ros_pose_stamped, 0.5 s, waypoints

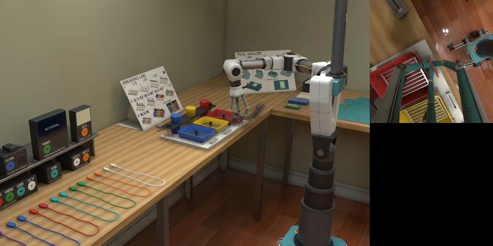R 534 -210 905, -9 -17 -98, -53 84 -10, 0, tips 0 -5 198, 8 5 199, -5 1 198. Base. Camera -470 2017 1794, 49 -80 -35, -85 -52 0
pose: {position: {x: 0.5341, y: -0.2104, z: 0.9048}, orientation: {x: 0.271, y: -0.957, z: 0.072, w: 0.068}}
gripper: {position: 0.0001}
thumb: {thumb_x: 0.0000, thumb_y: -0.0055, thumb_z: 0.1982}
index: {index_x: 0.0078, index_y: 0.0046, index_z: 0.1992}
middle: {middle_x: -0.0047, middle_y: 0.0013, middle_z: 0.1982}
base: {forward: 0.0000, left: 0.0000, turn_left: 0.000}

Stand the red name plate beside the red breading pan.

pose: {position: {x: 0.5340, y: -0.2123, z: 0.9013}, orientation: {x: 0.272, y: -0.959, z: 0.053, w: 0.061}}
gripper: {position: 0.0010}
thumb: {thumb_x: 0.0000, thumb_y: 0.0037, thumb_z: 0.1949}
index: {index_x: -0.0070, index_y: -0.0041, index_z: 0.1929}
middle: {middle_x: 0.0068, middle_y: -0.0039, middle_z: 0.1933}
base: {forward: 0.0001, left: 0.0000, turn_left: 0.000}
